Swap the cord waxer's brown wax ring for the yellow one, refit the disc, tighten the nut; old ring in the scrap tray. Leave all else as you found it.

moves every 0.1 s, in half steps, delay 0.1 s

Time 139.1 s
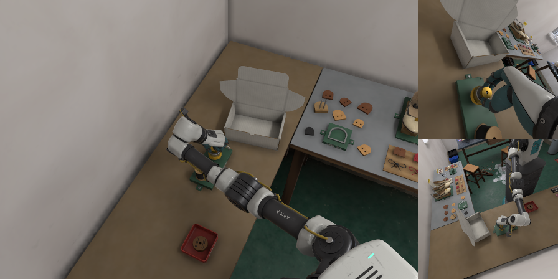C555 R493790447500600500594500533025t515527624i524567625m506566625r490542556l478542551e516742372

hold
R504494497500496500500t502510498i499494499m500496499
R504494497500486500500t500503500i500498500m500499500
R504494496500468500500t500499500i500501500m500501500
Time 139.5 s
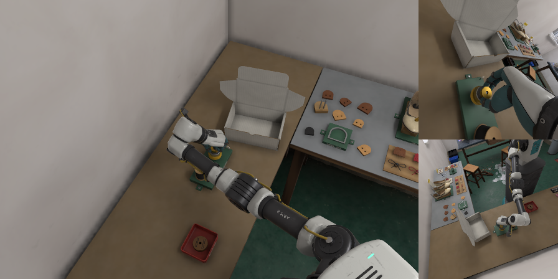C555 R493790447500600500594500535025t515526624i524566625m506566625r490542556l478542551e517743372

R504496496502450501500t500497500i500504500m500504500
R504496497502432501500t499496500i500505500m500505500
R504498497500416500500i500504500
R504496497500404500500
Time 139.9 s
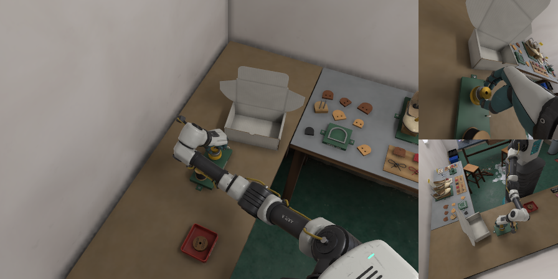C555 R494790447500600500576500565033t515522625i524571625m506570625r490542556l478542551e526755371

R504498497500392500500m500502500r500499502l500499502
R503496499502386501500i500501500r500499504
R503496499499380502500t500499500m501501500l501498506
R501494498499378502500r500499506l500499503
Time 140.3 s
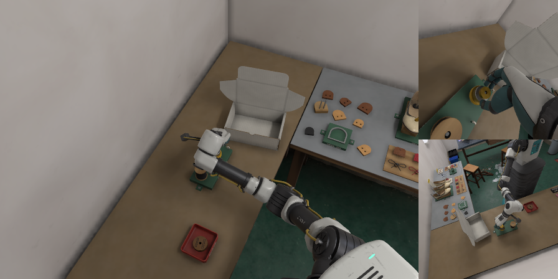C555 R494790447501600501513499599036t515521625i524572625m506572625r490541559l478541553e550765374

R499494497499378502500l501497504
R499494497499382502500r500499505l501499503
R499494497499396502500r500500502
R500492500498410504500r500500502
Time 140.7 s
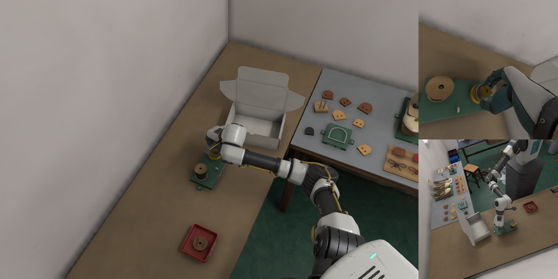C555 R494790446502600500438501578037t515521625i524573625m507572625r490540565l479539558e577752385

R500494500498420504500l500500501
R501494503499424502500
R500496500499426502500
R500494500499426502500
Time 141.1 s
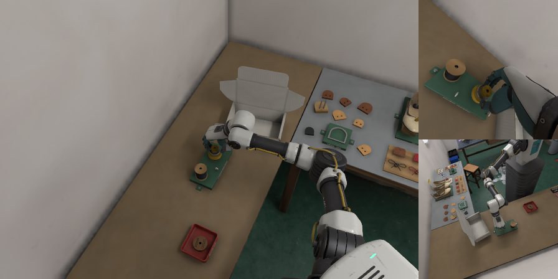C555 R494790447501600500406501535037t515521625i524573625m507572625r490540566l479539559e582740391

R499494497501426503500
R499494497501426503500
R498496495500436500500
R498496495500452500500
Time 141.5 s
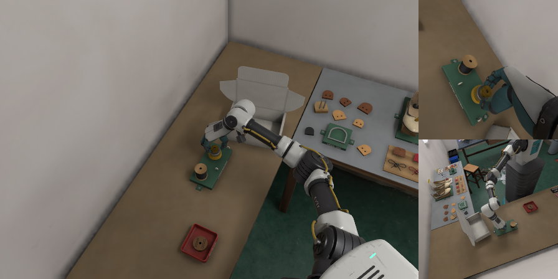C555 R494790447500600500401500487037t515521625i524573625m507572625r490540566l479539559e570743391

R500496496501472498500
hold
R504496496
hold
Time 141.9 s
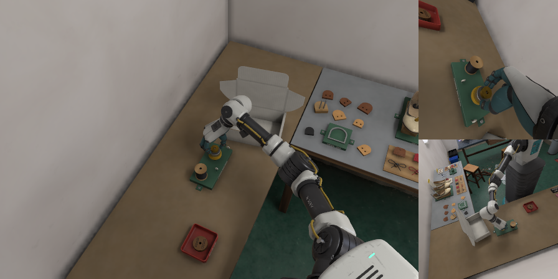C555 R493790447501600500405500470037t515521625i524573625m507572625r490540566l479539559e559743390

hold
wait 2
R499496497
R497496496
hold
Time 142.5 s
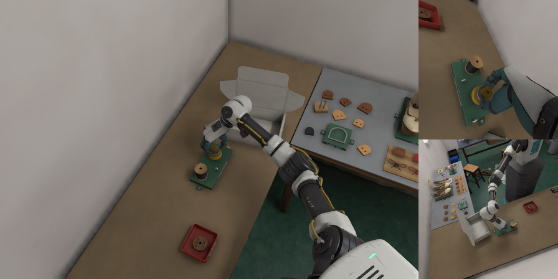C555 R494790447501600500404501471037t515521625i524573625m507572625r490540566l479539559e559743390

hold
hold
Rt500506500i500493500m500495500
R504496496501504503500i500490500
R504496496501508503500t500506500i500495500m500495500
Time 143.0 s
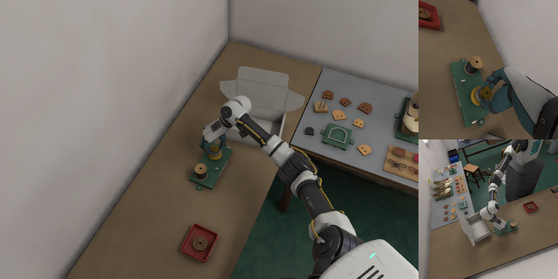C555 R493790447501600500404501471032t515523625i524570625m507570625r490540566l479539559e559743390

R504496497500512500500t500501500i500498500m500495500
R504496497500524500500t501503499i499497499m500499499
R504496497500536500500t501508498i499494499m500497499r500500498l500501499
R505496498500554500500t502512497i499493498m500496498r500500497l501500497
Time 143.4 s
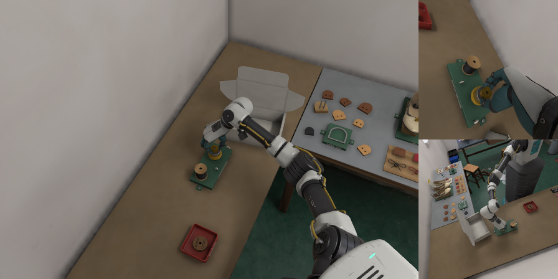C555 R493790447500600500402500482027t514525625i524567626m507567625r490540566l479539559e564744390

R505496498500566500500t502512497i499492498m499494498
R504496497500576500500t502513497i499491498r500500497l501500497
R504496497500576500500t502513497i498490498m499493498r500500497
R503496499500576500500i498489497l500500498
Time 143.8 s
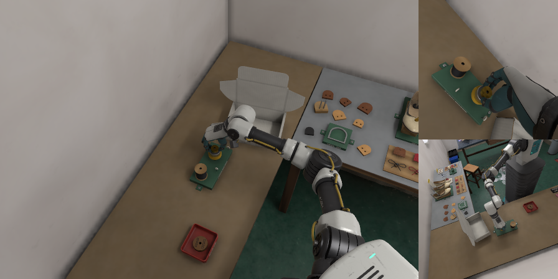C555 R493790447500600500403500525025t514528624i525567626m506567625r490540562l479539556e578741391

R503496499500576500500r500500497l500500498
R503498499500584500500l500500498
R503498499501596498500
R501496498501610498500t501512497i498490497m500495498r500501498l500501498
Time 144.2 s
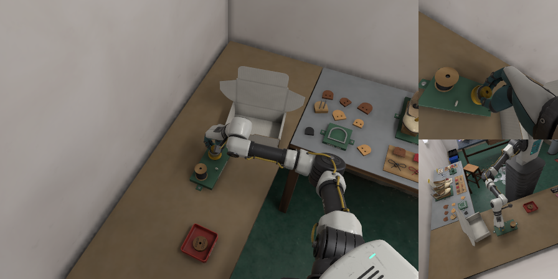C555 R493790447500600499429500570024t515527624i524567626m506566625r491540559l479539553e582744389

R501496498501620498500t500513497m500495498
R501496498501624498500t500512497i498491498m500496498r499501498
R501496498501624498500t500511497i499492498m500497499l500501499
R502496496501622498500t501513497r499501499
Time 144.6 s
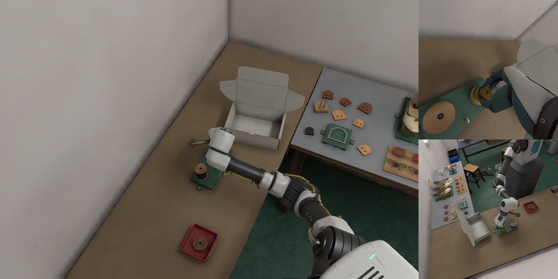C555 R493790447499600500500500600025t515526625i524566626m506565625r490541557l479540552e562762378

R502496496501618498500t502515496i499492498m500496499l500501499
R502496496499610497500i498492498r500502499
R502494496499596497500
R502494496501584498500t502510498i498494498m500497499
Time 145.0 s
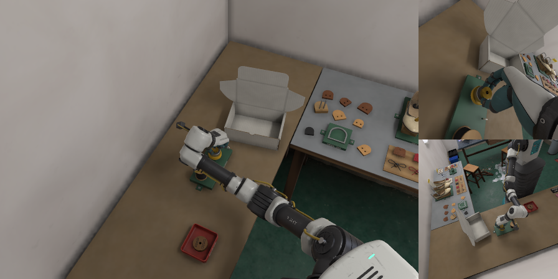C555 R493790447499600500570501572025t514526624i524566626m506566625r490542556l478541551e534760371

R502496496501568498500i499493498
R502494496501552498500
R502494496500532500500
hold
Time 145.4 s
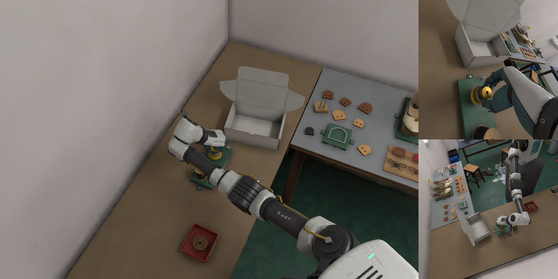C555 R493790447500600500593500536025t514526624i524566626m506567625r490543556l478541551e518746372

hold
Rt503512497i498492498m500495498
Rt503510497m500496498
Rt502507499i499495499m500497499
R503494495500494500500t500502500i500498500m500499500
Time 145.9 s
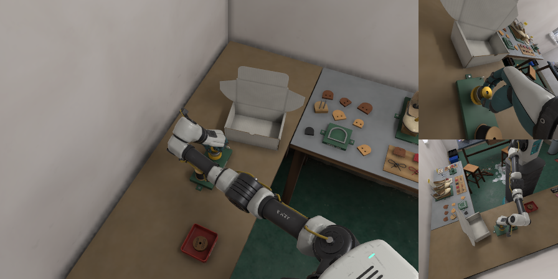C555 R493791447500600500594500533025t514527624i524566626m506567625r490543556l478541551e516743372

R503494495500486500500t500499500i500501500m500501500
R504496496500466500500t500496500i500503500m500503500
R504496497500448500500t500494500i500506500m500506500
R504498497502430501500i500506499m500506500r500500503l501498503
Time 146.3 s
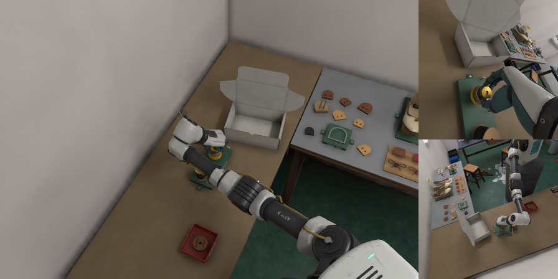C555 R493790447500600500591500542029t514525624i524569626m506568625r490543556l478541551e520747371

R504496497502416501500t501497500i499503500m500503500r500499504l500498505
R504498497500406500500r500498507
R504496497500396500500t501500500
R503496499500388500500r500500503l500501503
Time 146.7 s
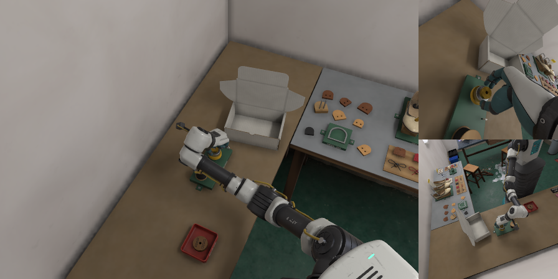C555 R493790447500600500556500583038t514520624i524573626m506573625r490542560l478539555e536762371

R503496499502384501500r500500502
R501494498499382502500r500500502l501500502
R502494496499382502500r500499503l501500501
R501494498499386502500r500499501l501500501
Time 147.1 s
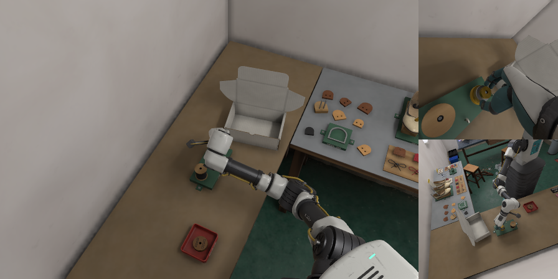C555 R494791447501600501484500599038t515520624i524573626m506573625r490541564l478540558e564762379

R501496498499398502500r500499501l500500501
R500494500498410504500
R500494500498418504500l500499501
R499494502499424502500
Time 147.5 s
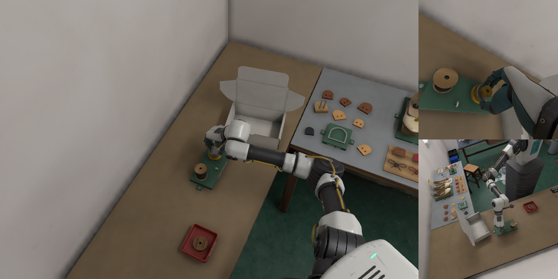C555 R494791446501600500424501564038t515520624i524573626m506573625r490540566l478540559e581745389

R499494502499426502500
R500494500501426503500
R501494498501424503500
R500496496502428501500
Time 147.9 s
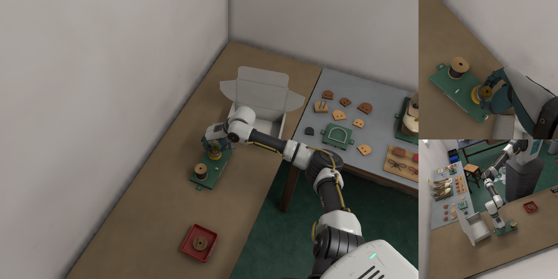C555 R494790447500600500402500520038t515520624i524573626m506573625r490540566l478539559e578741391

R498496495500442500500
R498496495500460500500
R500494496500480500500
hold
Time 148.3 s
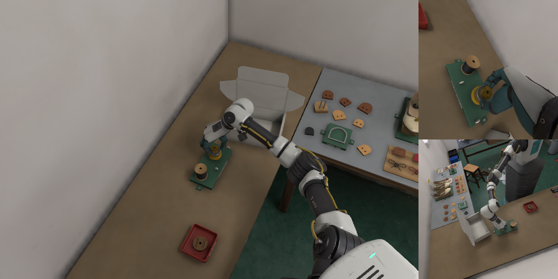C555 R493790447500600500402500481038t515520624i524573626m506573625r490540566l478539559e565744390

hold
R504496497
hold
hold
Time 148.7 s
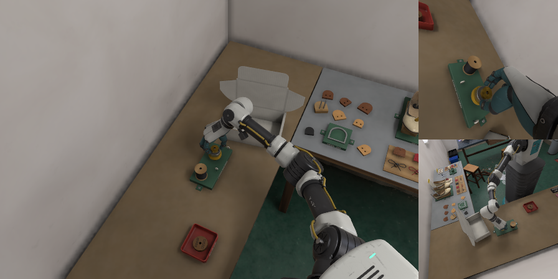C555 R493790447500600500403500478038t515520624i524573626m506573625r490540566l478539559e563744390

Rt500505500i500493500m500494500
R502496496500504500500m500490500
R502496496500508500500t500505500i500493500m500495500
R502496496500512500500t500505500i500495500m500498500
R504496497501524498500t500503499i500497499m500498499
